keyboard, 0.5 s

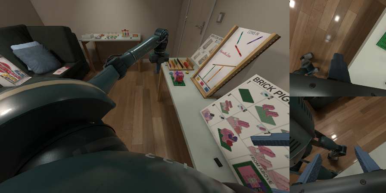R 214 195 41, -67 69 27, 37 0 93, 73. L 87 320 589, 0 100 2, 97 0 24, 0. Base. Head 45 43. Camera 483, 0 68 73, 100 0 0

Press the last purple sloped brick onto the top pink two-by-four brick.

B -34 -50 5.2
